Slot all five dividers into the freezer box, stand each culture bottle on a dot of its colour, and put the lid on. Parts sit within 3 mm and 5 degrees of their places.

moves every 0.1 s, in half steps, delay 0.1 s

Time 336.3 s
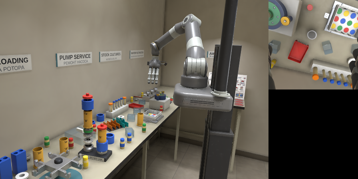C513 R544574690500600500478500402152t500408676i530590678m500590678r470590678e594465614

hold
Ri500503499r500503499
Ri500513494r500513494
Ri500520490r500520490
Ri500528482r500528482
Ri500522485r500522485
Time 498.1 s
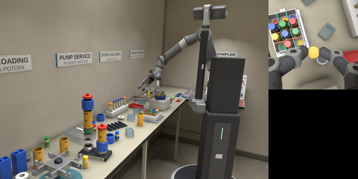C513 R535596676465588467427496568019t500479675i530595677m500521677r470597676e631480659

R494524378500470500500
R496530381497474501500
R496544394498482499500e474506485
R497554410500488500500
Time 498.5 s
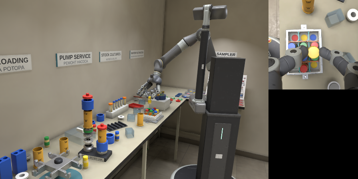C513 R534602649473587460413496550019t500479675i530595677m500521677r470597676e628481656

R499554439
R500546474
R502526494
R500508500
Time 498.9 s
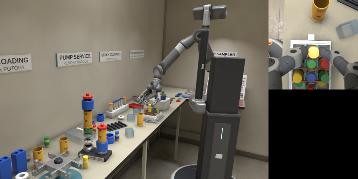C513 R534613638475588459412497547019t500479675i530595677m500521677r470597676e621483655

hold
hold
hold
hold
R501518498
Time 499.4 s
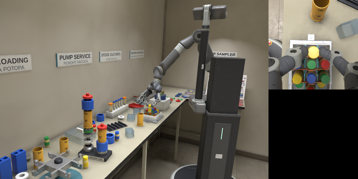C513 R534613638474587459412496547019t500479675i530595677m500521677r470597676e621483656

R502540496500498500500
R501550498
R503548499
R503536499
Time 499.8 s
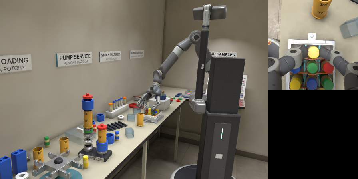C513 R534622638475587458411496546019t500479675i530595677m500521677r470597676e616486658

R500524500t500507498m500490497
Rt500502499m500496499
R500502500t500499500m500501500
Rt500498500m500502500
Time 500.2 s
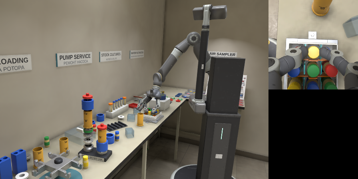C513 R534627638475587459411496546020t500478675i530595677m500521678r470597676e612489661

Rt500497500m500503500
Rt500497500
hold
Rt500497500i500512493r500511493
Ri500517491m500501500r500519488
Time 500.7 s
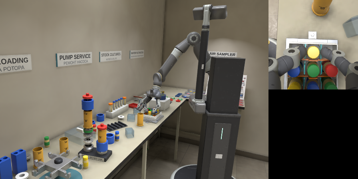C513 R534627638475587459411496546026t500475675i530595677m500524678r470597676e612489661

Ri500517490r500520487
Ri500516489r500516489
Ri500511491r500510492
Ri500511491r500506494
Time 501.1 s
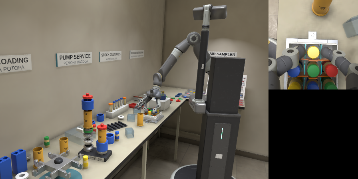C513 R534627638475587459411496546029t500473675i530613666m500525678r470618663e612489661

R500496500r500503497
R500478500r500505496
R501456503500502500500t500496500i500502498m500503500r500505496
R506438511505512498500r500505496
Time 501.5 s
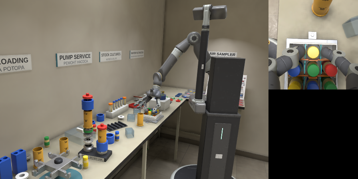C513 R534625638475587458411496546029t500473675i530623658m500525678r470621661e614488660

R512430524509524493500m500503500r500501499
R516438535514536488500
R518454544517544485500
R518460551518548484500
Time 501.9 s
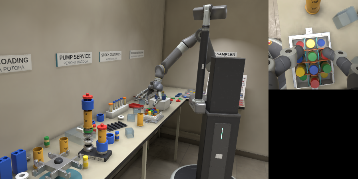C513 R536611643472591469421497561036t500469676i530624657m500528678r470624657e626481651

R519462553517550481500
R519464558516550478500
R521464565514554476500
R522460572514560471500
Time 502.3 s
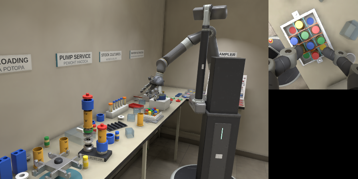C513 R540602655477597490448497586036t500469676i530624657m500528678r470624657e634478645

R524460573510558472500
R521464569506548474500
R517472557505532483500
R513480542504516491500
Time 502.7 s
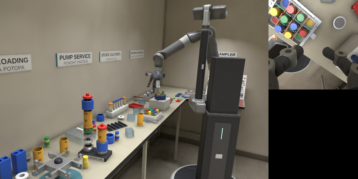C513 R545594671495600503487497599036t500469676i530624657m500528678r470624657e633478645

R509488525
R504496510
hold
hold
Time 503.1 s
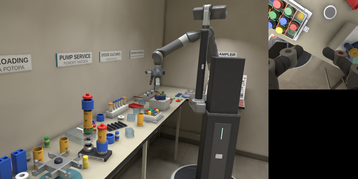C513 R547591677499600504494496600036t500469676i530624657m500528678r470624657e632478646

B499500499
B495500496
B487500492
B478500487
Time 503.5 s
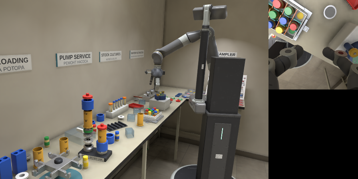C513 R548591677500600504494496600036t500469676i530624657m500528678r470624657e632478646

B470501481
B462501476
R502500501 B456501474
B450501471
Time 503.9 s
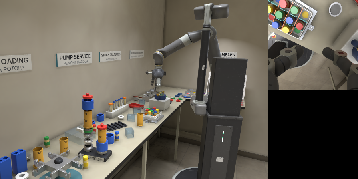C513 R549591670500600504500496600036t500469676i530624657m500528678r470624657e632478634

B444502467
B440502463
B436502462
B434502461
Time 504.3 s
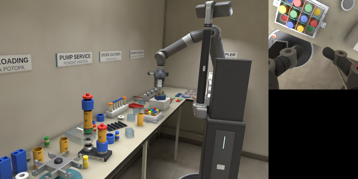C513 R552591657500600504510496599036t500469676i530624657m500528678r470624657e631478613

B432503459
B431503459
B431503461
B433503462
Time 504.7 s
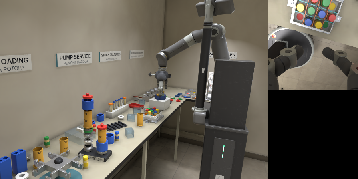C513 R553591640501600504523496597036t500469676i530624657m500528678r470624657e626478586

B435502462
B439502465
B443502466
B449502469
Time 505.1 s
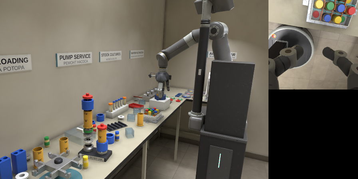C513 R552591623501600504534495594036t500469676i530624657m500528678r470624657e618478561

B455502473
B461501478
B468501483
B476501486
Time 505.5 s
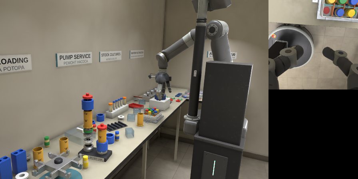C513 R550591612502600504542495591036t500469676i530624657m500528678r470624657e610478544

R501500503 B485501491
B493501497
R500500500 B496501502
B494501510
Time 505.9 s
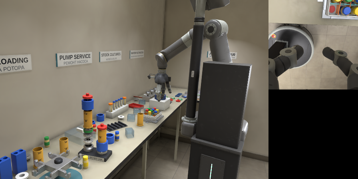C513 R549591607502600504545495589036t500469676i530624657m500528678r470624657e607478538

B488500521
B481500533
R497500497 B474500544
B469499554
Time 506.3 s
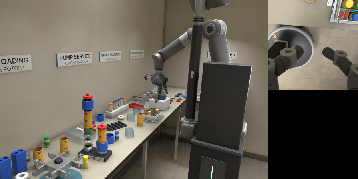C513 R541591599501600504540496592036t500469676i530624657m500528678r470624657e603478533

B465498564
R499498497 B462498570
R499498497 B459497573
B456497578
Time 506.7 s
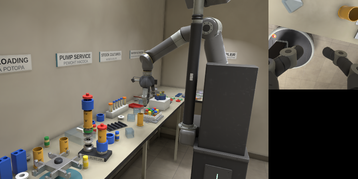C513 R518591570501600504523496597036t500469676i530624657m500528678r470624657e591478517

B454496580
B453496581
B454496579
B455496577
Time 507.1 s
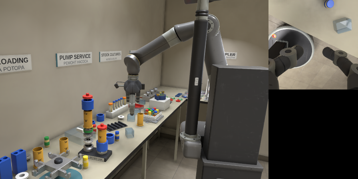C513 R497591527500600504499496600036t500469676i530624657m500528678r470624657e580478492

B456496574
B459496568
B463497560
B468497552
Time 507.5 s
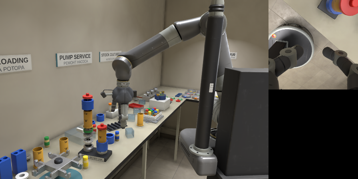C513 R487591481499600505476495597036t500469676i530624657m500528678r470624657e576478466

B472498545
R501500503 B477498535
B483498525
R500500504498500499500 B490499517
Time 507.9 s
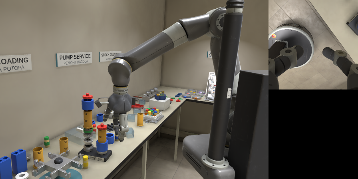C513 R486591451498600504462495593036t500469676i530624657m500528678r470624657e576478449

R500500504 B496499508
B505499509
B516499520
R499500502 B529500537
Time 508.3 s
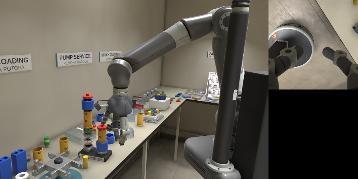C513 R487591446498600504459496591036t500469676i530624657m500528678r470624657e576478447

B539501553
R498500499 B548502563
B554503569
R500500500 B559504575
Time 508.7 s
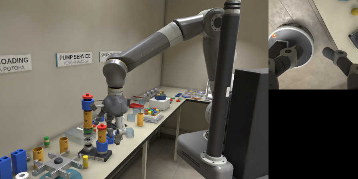C513 R481591445498600503448496585036t500469676i530624657m500528678r470624657e570478458

B560504576
B559504574
B555504570
R501500498 B550504563
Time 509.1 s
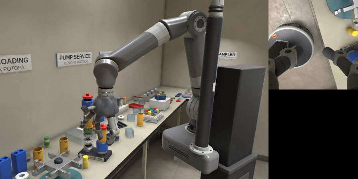C513 R472591441497600503431496572036t500469676i530624657m500528678r470624657e556478473

B542503551
R500500500 B532502537
B520502523
B508501510
